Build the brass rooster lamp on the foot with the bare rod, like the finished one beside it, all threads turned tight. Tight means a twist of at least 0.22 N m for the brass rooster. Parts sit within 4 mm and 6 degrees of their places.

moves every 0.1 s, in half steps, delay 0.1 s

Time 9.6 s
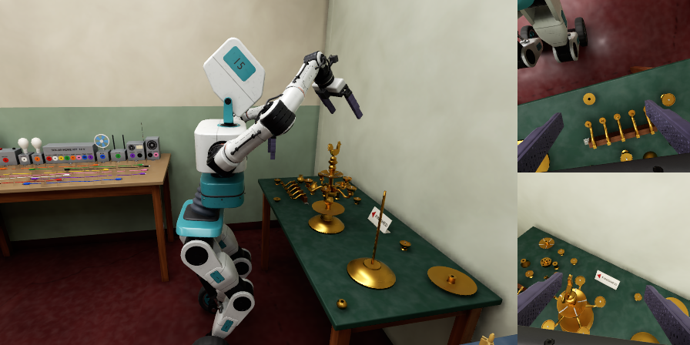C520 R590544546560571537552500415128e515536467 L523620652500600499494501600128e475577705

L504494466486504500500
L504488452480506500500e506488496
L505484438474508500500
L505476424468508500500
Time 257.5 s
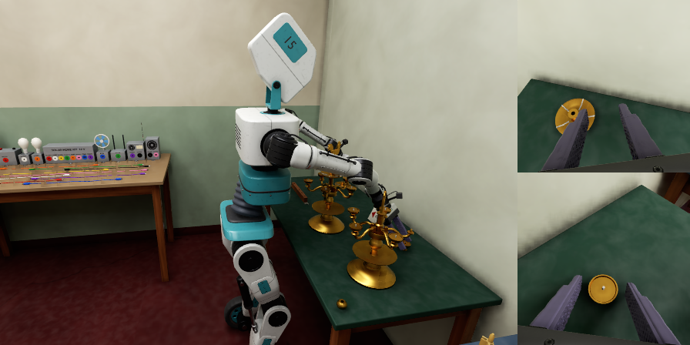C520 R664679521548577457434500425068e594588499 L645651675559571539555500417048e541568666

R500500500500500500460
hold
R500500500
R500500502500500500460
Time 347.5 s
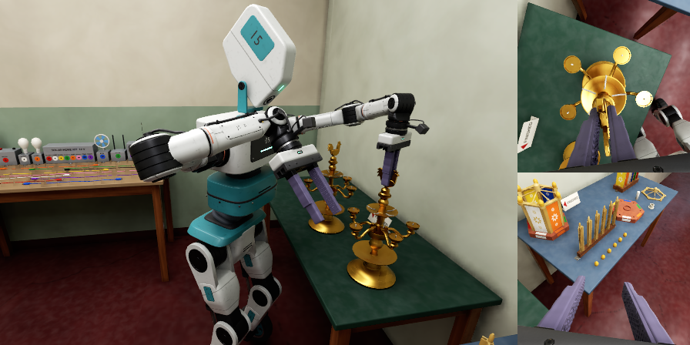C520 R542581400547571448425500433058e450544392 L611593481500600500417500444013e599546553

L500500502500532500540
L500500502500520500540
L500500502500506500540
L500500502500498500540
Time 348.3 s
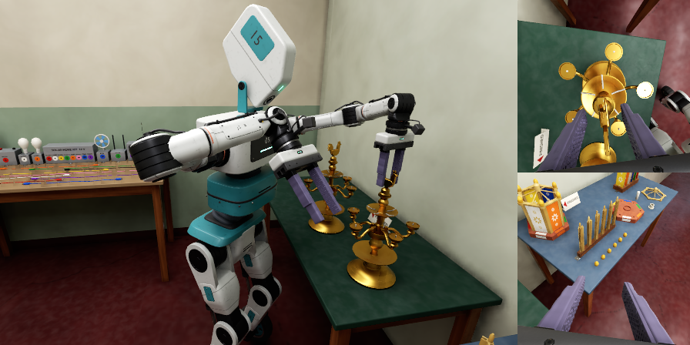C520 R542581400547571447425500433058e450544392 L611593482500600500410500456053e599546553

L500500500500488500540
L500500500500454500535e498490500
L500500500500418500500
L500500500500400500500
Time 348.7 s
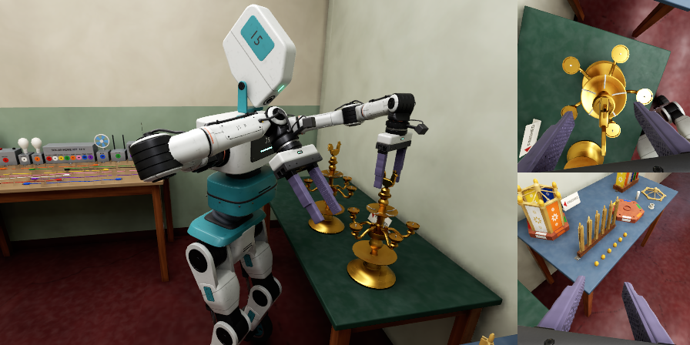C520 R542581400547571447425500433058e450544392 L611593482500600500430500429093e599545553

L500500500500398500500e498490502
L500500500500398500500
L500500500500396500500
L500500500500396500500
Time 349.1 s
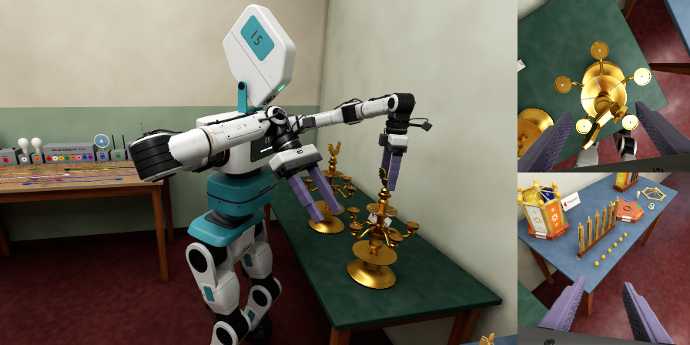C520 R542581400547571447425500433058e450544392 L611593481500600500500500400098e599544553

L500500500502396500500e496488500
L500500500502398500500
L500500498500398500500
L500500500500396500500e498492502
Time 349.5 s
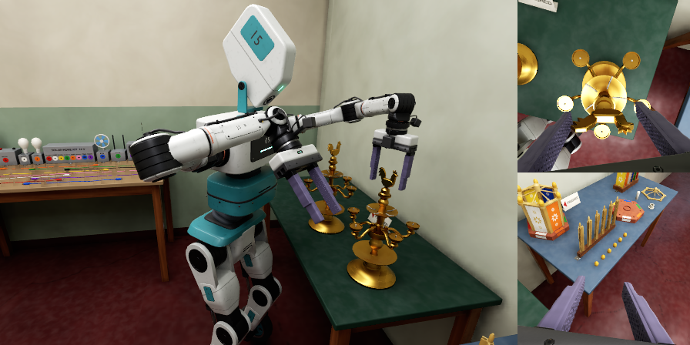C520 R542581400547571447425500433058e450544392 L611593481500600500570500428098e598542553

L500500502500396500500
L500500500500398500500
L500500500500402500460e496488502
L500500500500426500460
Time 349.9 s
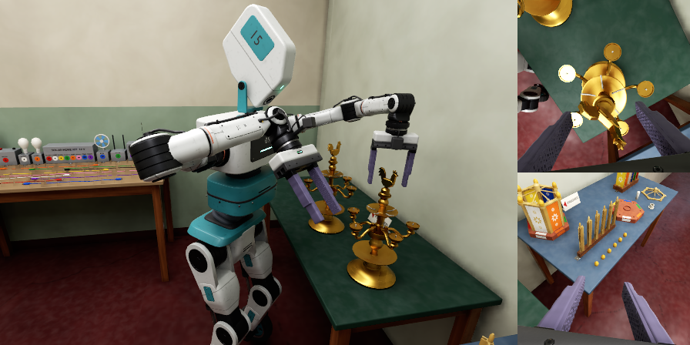C520 R542581400547571447425500433058e450544392 L612593481500600500600500497098e598540554

L500498500500452500460
L500500500500464500500
L500500500500466500500
L500500500500466500460
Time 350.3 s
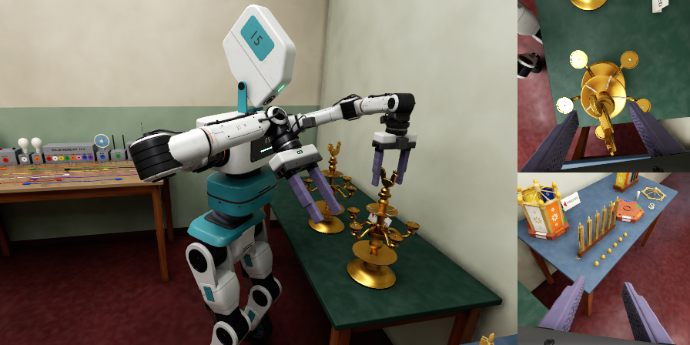C520 R542581400547571447425500433058e450544392 L611593481500600500596500529059e597539554

L500500500500468500460
L500500500500480500460
hold
hold
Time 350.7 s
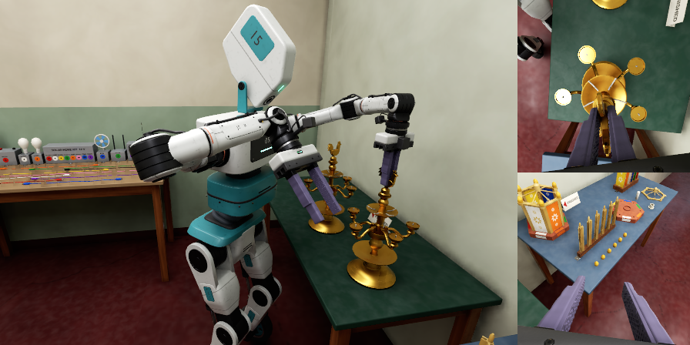C520 R542581400547571447425500433058e450544392 L611593481500600500590500543013e597539554

L502500500500544500500e500498498
L502500500500588500500
L500500500500604500500
L500500500500604500500e502508498
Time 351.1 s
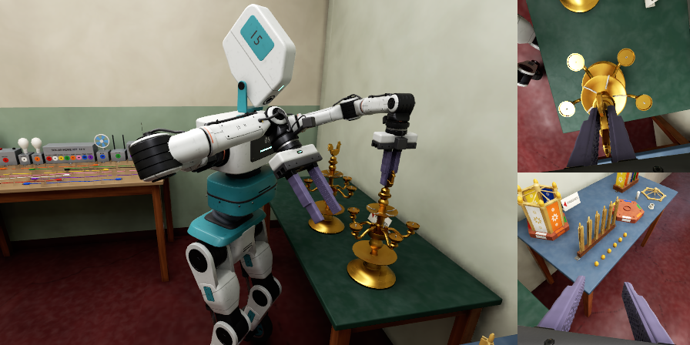C520 R542581400547571447425500433058e450544392 L611593481500600500600500493013e598540554

L500500500500604500500
L500500500500604500500
L500500500500606500500e502506498
L500500500500606500500
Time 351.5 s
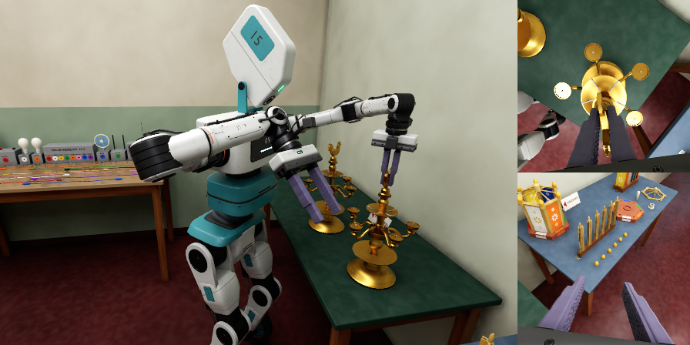C520 R542581400547571447425500433058e450544392 L611593481500600500566500425013e598542553

L500500500500604500500
L500500500500604500500
L500498500500604500500e500502502
L500498500500604500500
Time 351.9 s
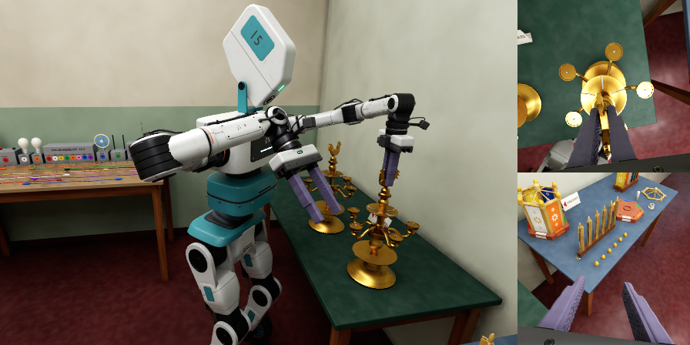C520 R542581400547571447425500433058e450544392 L612593481500600500493500400013e599544553

L500498500500604500500
L500498502500606500500
L500498502500606500500e500500502
L500498502500598500540
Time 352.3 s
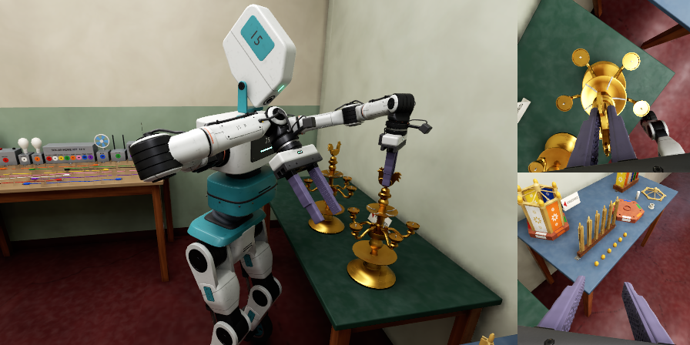C520 R542581400547571448425500433058e450544392 L611593481500600500424500435013e599545553

L500500502500558500540
L500500502500518500540
L500500502500498500540
L500500502500488500540
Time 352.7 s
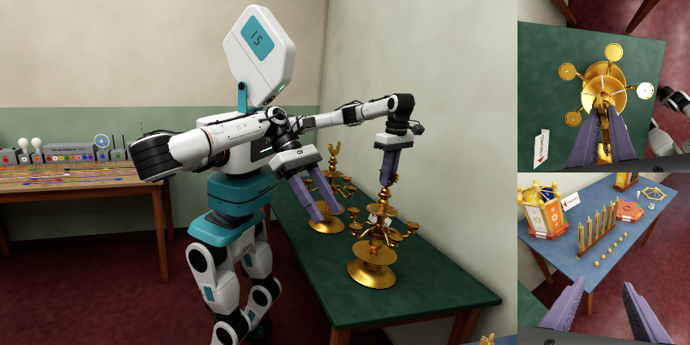C520 R542581400547571447425500433058e450544392 L611593481500600500411500455036e599546553

L500500500500454500540
L500500498500416500540
L500500500500400500540e498490502
L500500500500398500519
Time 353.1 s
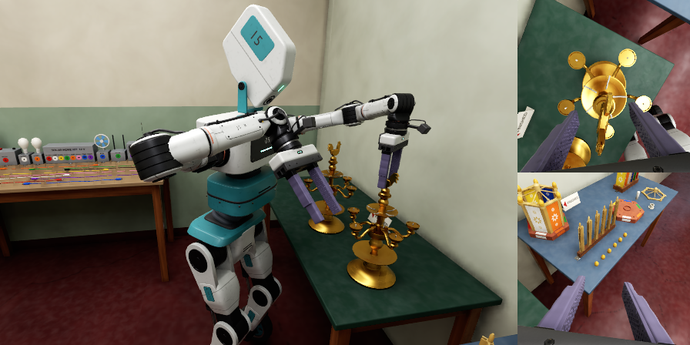C520 R542581400547571447425500433058e450544392 L611593481500600500445500417097e599545553

L500500500500396500500
L500500500500396500500
L500500500500396500500e498490502
L500500500500396500500
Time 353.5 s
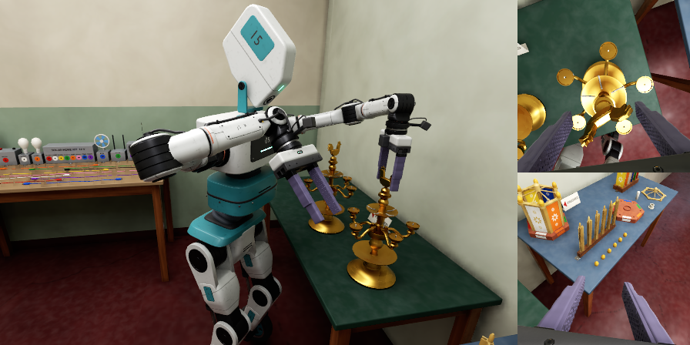C520 R542581400547571447425500433058e450544392 L612593481500600500519500402097e599543553

L500500500500398500500
L500500500500398500500e496488504
L500500500500396500500
L500500500500396500500
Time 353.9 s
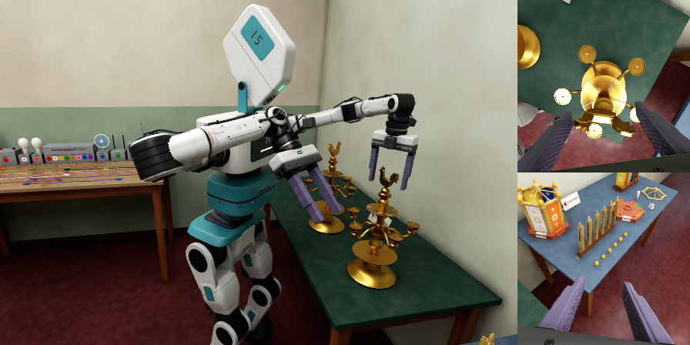C520 R542581400547571447425500433058e450544392 L612593481500600500582500443097e598541554

L500500500500398500500
L500500500500398500460e496488502
L500500500500396500460
L500498500500404500460
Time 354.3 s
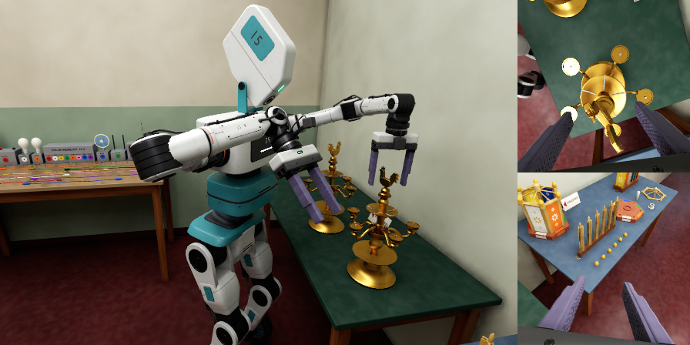C520 R542581400547571447425500433058e450544392 L612593481500600500598500517097e598540554

L500500500500440500500
L500500500500478500500
L498500500500496500460
L500500500500500500460
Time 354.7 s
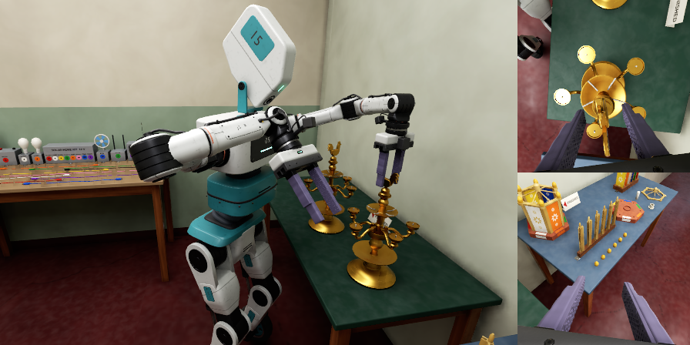C520 R542581400547571447425500433058e450544392 L611593481500600500590500543057e597539554

L500500500500502500460
L500500500500502500460
hold
L500500500500500500461
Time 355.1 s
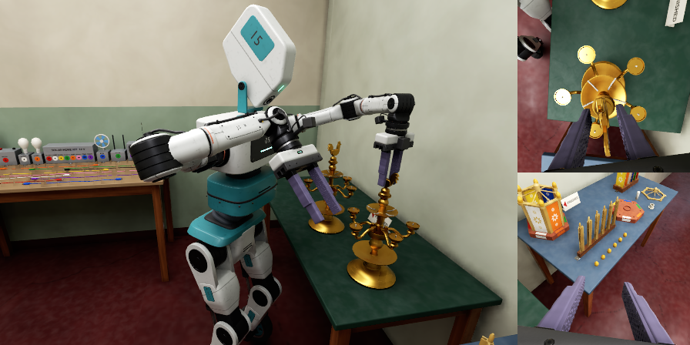C520 R542581400547571447425500433058e450544392 L611593481500600500590500543018e597539554

hold
hold
hold
L500500500500544500500e500498500
L500500500500586500500
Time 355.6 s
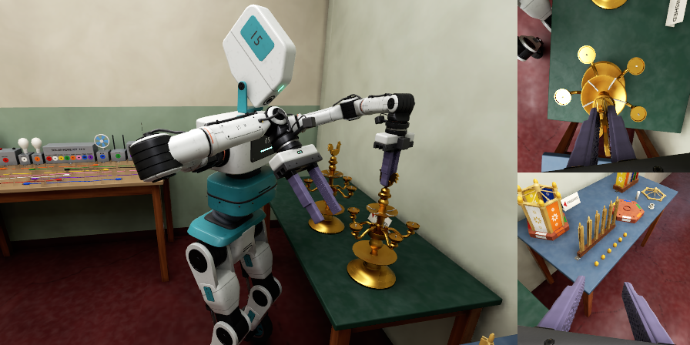C520 R542581400547571447425500433058e450544392 L611593481500600500595500531013e597539554

L500500500500602500500
R500500500 L500500500500492500500e500498500
hold
hold
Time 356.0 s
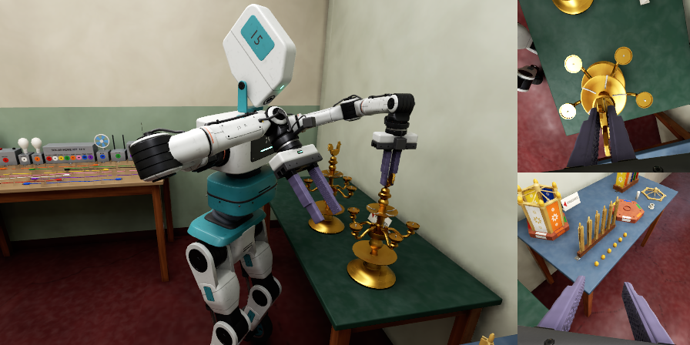C520 R542581400547571447425500433058e450544392 L611593481500600500599500516013e598539554

hold
hold
L500500500500506500500
L500500500500512500500
L500500500500514500500
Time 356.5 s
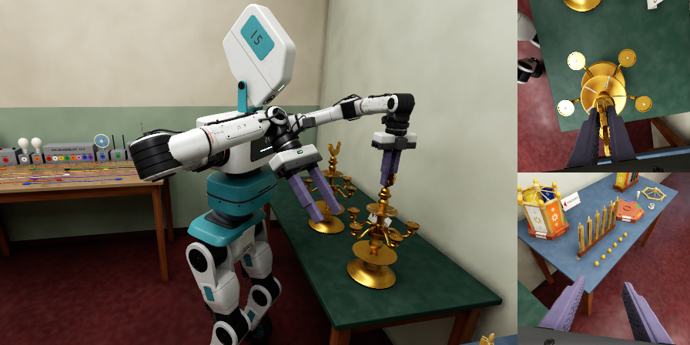C520 R542581400547571447425500433058e450544392 L611593481500600500599500513013e598540554

L500500500500514500500
hold
hold
L500500500500516500500
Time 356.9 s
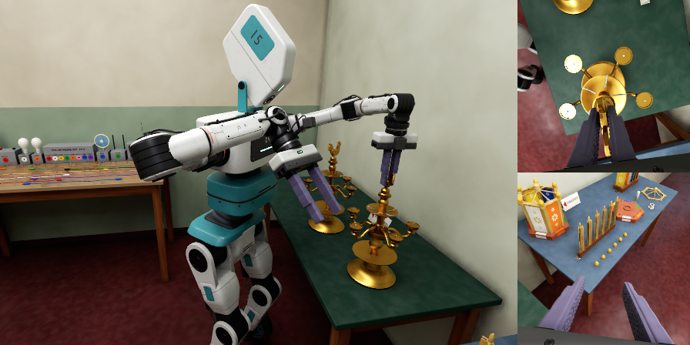C520 R542581400547571447425500433058e450544392 L611593481500600500600500506013e598540554

L500500500500532500500
L500500500500536500500
L500500500500534500500
L500500500500522500500
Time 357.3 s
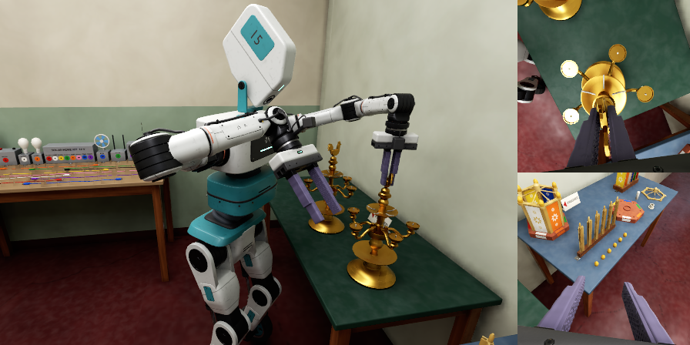C520 R542581400547571447425500433058e450544392 L611593481500600500599500485013e598541554

hold
hold
L500500500500516500500
L500500500500530500500
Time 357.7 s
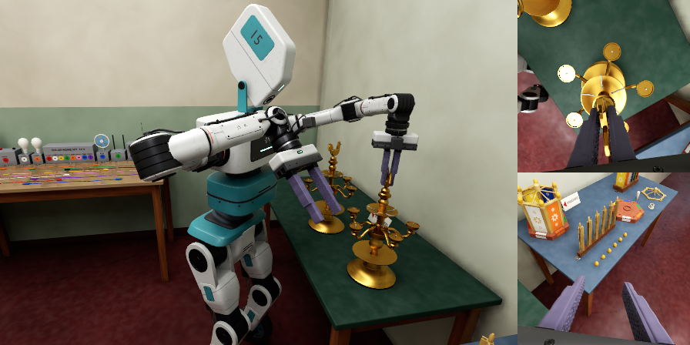C520 R542581400547571447425500433058e450544392 L611593481500600500597500477013e598541554

L500500500500536500500e498496502
L500500500500534500500
L500500500500522500500
hold
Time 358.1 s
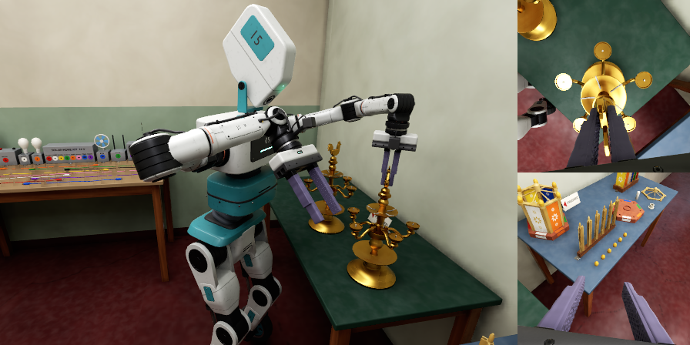C520 R542581400547571447425500433058e450544392 L611593481500600500588500453013e598541554

hold
L500500500500540500500
L500500500500582500500
L500500500500598500500
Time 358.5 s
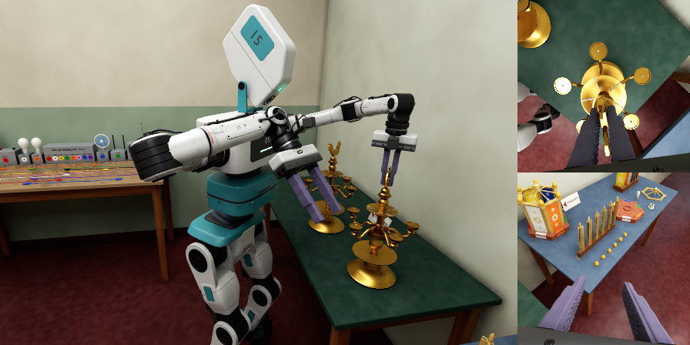C520 R542581400547571447425500433058e450544392 L611593481500600500576500435013e598542553

L500500500500598500500e502504498
L500500500500598500500
L500500500500598500500
L500500500500598500500e500504498
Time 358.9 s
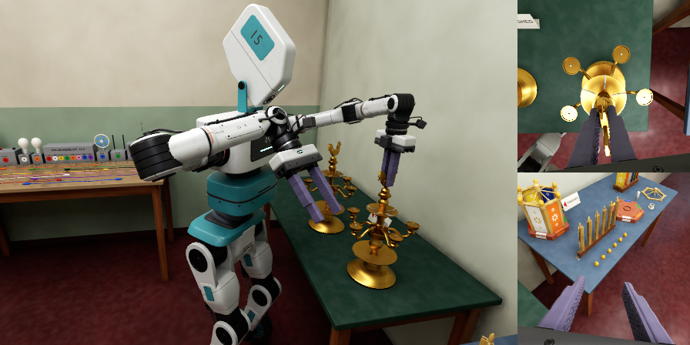C520 R542581400547571447425500433058e450544392 L611593481500600500513500401013e599544553

L500500500500598500500
L500500500500598500500
L500500500500598500500
L500500502500598500500e502504500
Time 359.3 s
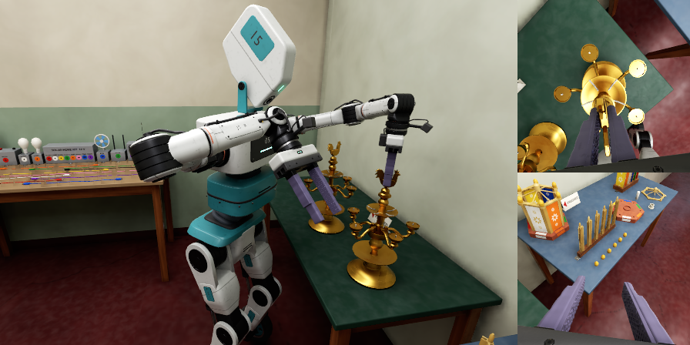C520 R542581400547571447425500433058e450544392 L611593481500600500443500418013e599546553

L500500502500592500540
L500500502500556500540
L500500502500516500540
L500500502500498500540
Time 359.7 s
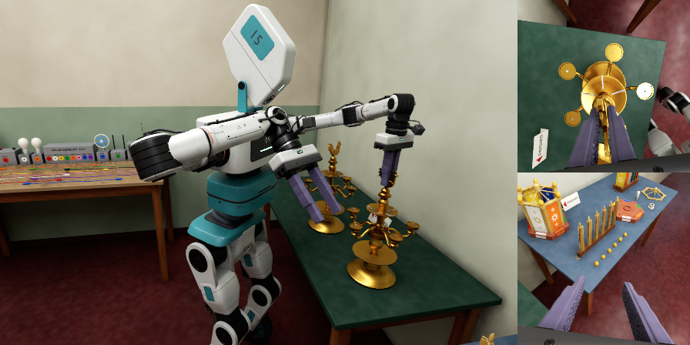C520 R542581400547571447425500433058e450544392 L611593481500600500409500458014e599546553

L500500500500488500540
L500500498500454500540
L500500498500416500534e498492500
L500500500500400500500
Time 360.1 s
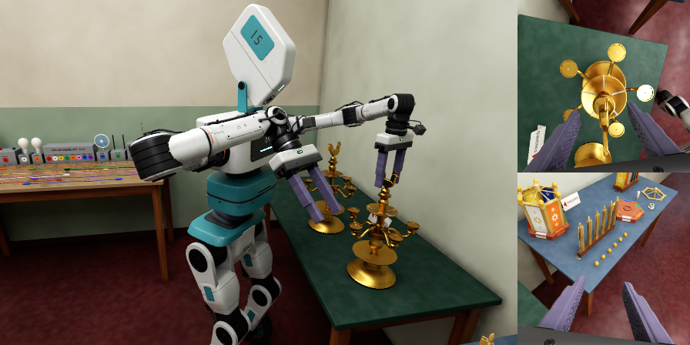C520 R542581400547571447425500433058e450544392 L611593481500600500422500437095e599546553

L500500500500396500500
L500500500500396500500e498490502
L500500500500398500500
L500498500500398500500
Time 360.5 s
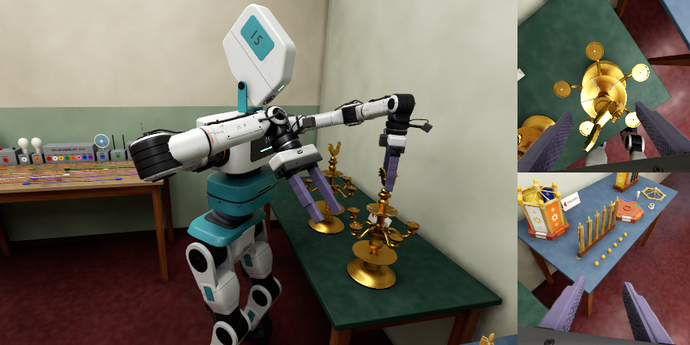C520 R542581400547571447425500433058e450544392 L611593481500600500489500401098e599544553

L500500500500396500500e498492500
L500500500500396500500
L498500500500396500500e496486504
L500500500500398500500
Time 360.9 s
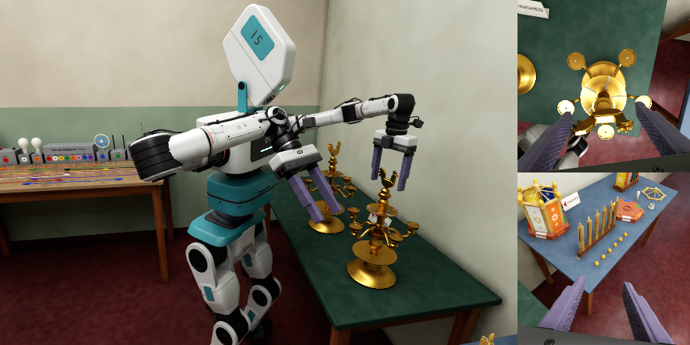C520 R542581400547571447425500433058e450544392 L611593481500600500562500421098e598542554

L500500502500398500500
L500500500500396500500
L500500500500396500460e496488500
L500500500500398500460
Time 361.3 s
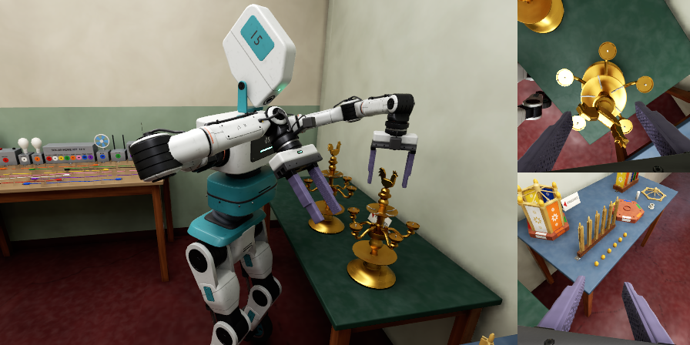C520 R542581400547571447425500433058e450544392 L611593481500600500599500487098e598540554

L500500500500404500460
L500500500500440500500
L500500500500478500460
L500500500500498500460
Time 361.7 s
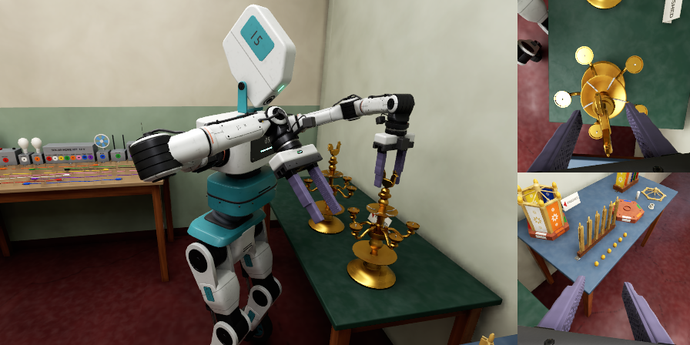C520 R542581400547571447425500433058e450544392 L611593481501600500591499541048e598539554

L500500500500500500461
hold
hold
L500500500500544500500e500498500
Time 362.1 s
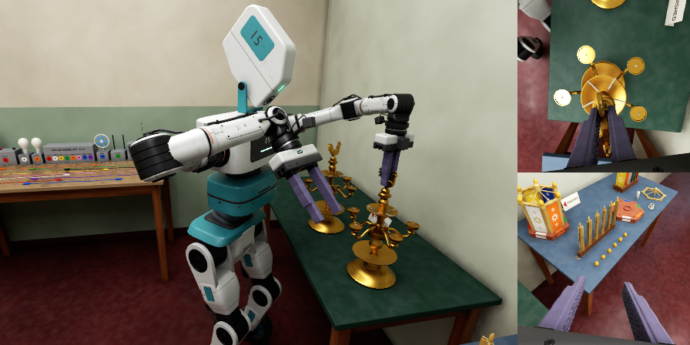C520 R542581400547571447425500433058e450544392 L611593481501600500591499542013e598540554

L500500500500588500500
L500500500500604500500
L500500500500604500500
L500500500500606500500e502506498
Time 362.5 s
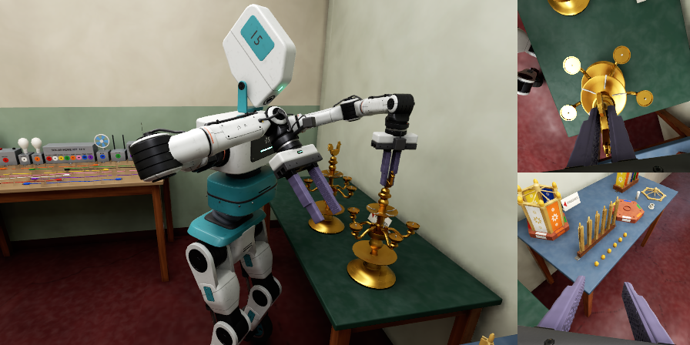C520 R542581400547571447425500433058e450544392 L611593481501600500598499482013e598542554

L500500500500602500500
L500500500500576500500
L500500500500496500500
hold
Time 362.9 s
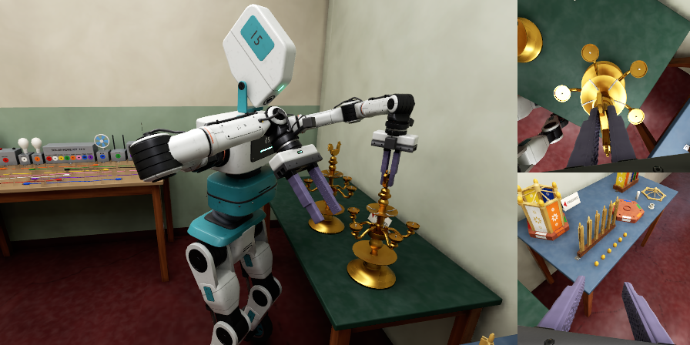C520 R542581400547571447425500433058e450544392 L611593481500600500572500431013e599543554

hold
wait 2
L500500500500504500500
L500500500500510500500
L500500500500514500500
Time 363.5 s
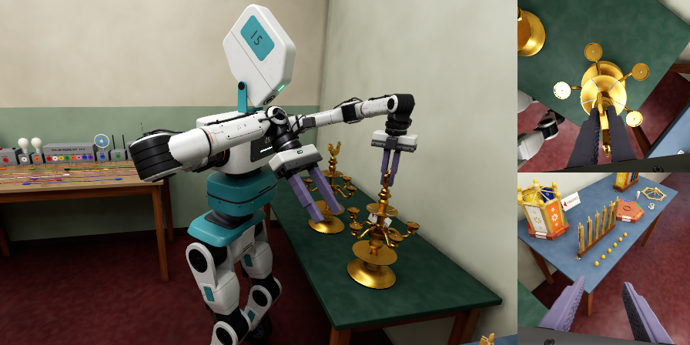C520 R542581400547571447425500433058e450544392 L611593481500600500579500439013e599543554

L500500500500516500500
hold
hold
L500500500500520500500
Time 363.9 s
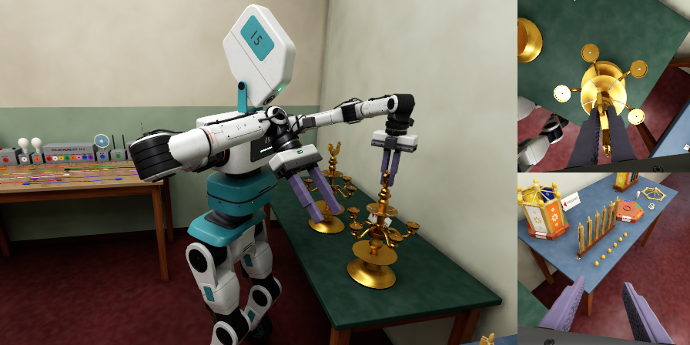C520 R542581400547571447425500433058e450544392 L611593481500600500575500434013e599543553

L500500500500534500500e498494502
L500500500500540500500
L500500500500538500500
L500500500500524500500
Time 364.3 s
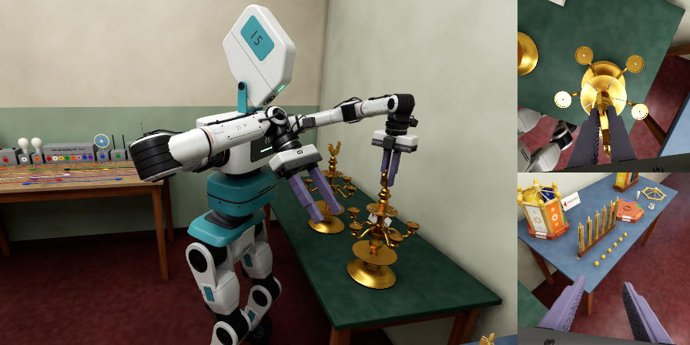C520 R542581400547571447425500433058e450544392 L611593481500600500558500419013e598543554

hold
hold
L500500500500510500500
L500500500500516500500
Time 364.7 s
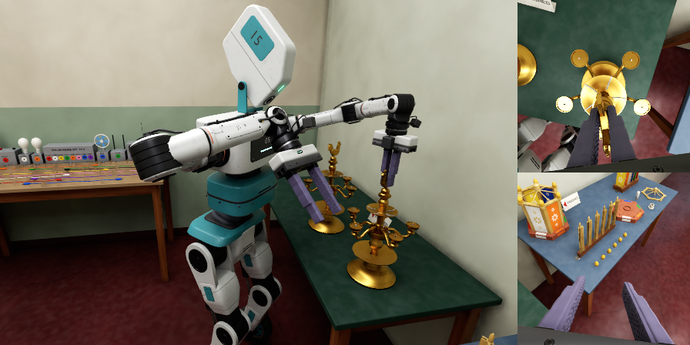C520 R542581400547571447425500433058e450544392 L611593481500600500554500416013e599543553

L500500500500518500500
L500500500500516500500
L500500500500512500500
hold
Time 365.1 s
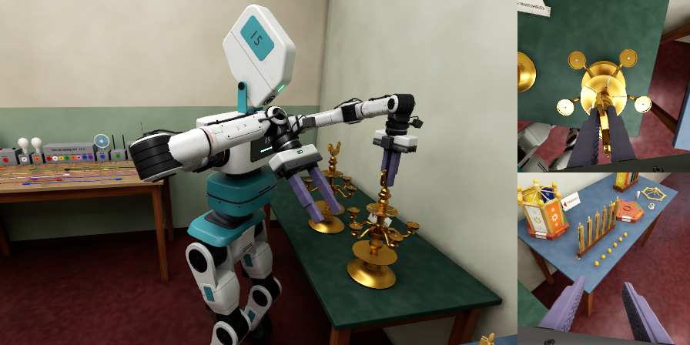C520 R542581400547571447425500433058e450544392 L611593481500600500546500411013e599543553

hold
L500500500500506500540
L500500500500506500540
L500500500500504500540
L500500500500504500540
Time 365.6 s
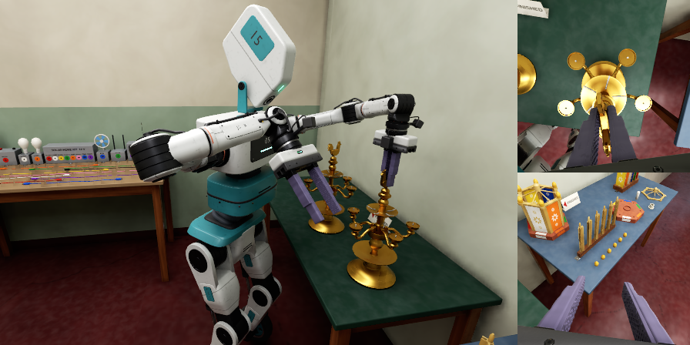C520 R542581400547571447425500433058e450544392 L611593481500600500544500410034e599543553

L500500500500502500540
L500500500500500500534
hold
hold
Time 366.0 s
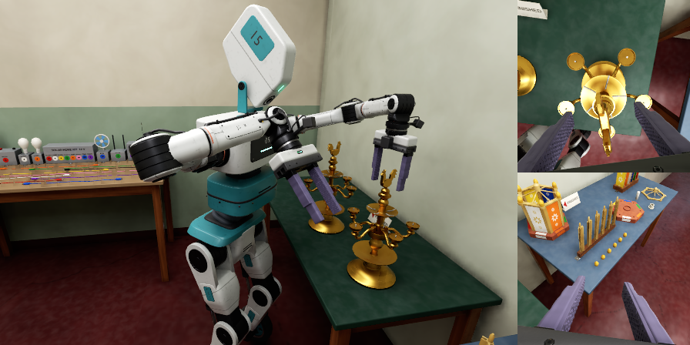C520 R542581400547571447425500433058e450544392 L611593481500600500544500410098e599543553

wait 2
L500484500
L498470500
L492462496500502500500
L484466492
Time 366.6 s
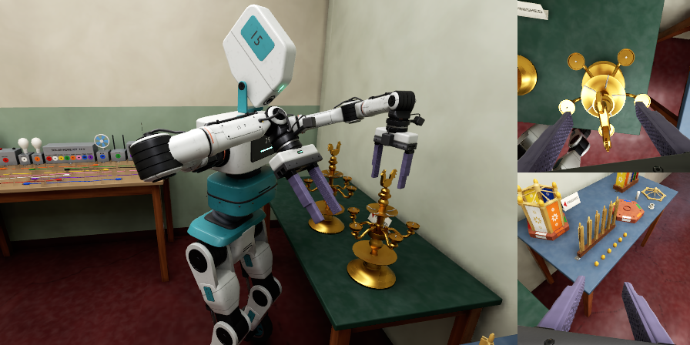C520 R542581400547571447425500433058e450544392 L611589481500600500544500410098e598541552

L466480484498504502500
L446498478498504504500
L434514479e498498492
L430518487500498500500
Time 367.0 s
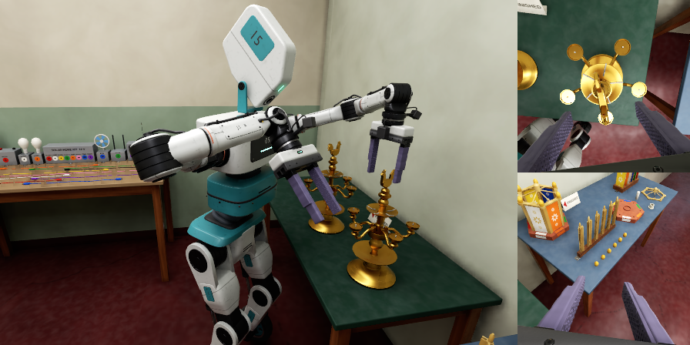C520 R542581400547571447425500433058e450544392 L602586477498600499541500409098e597540550

L440504508500490498500
L452488530502486496500
L456472552504486496500e494466542
L453462570504486496500e488452556
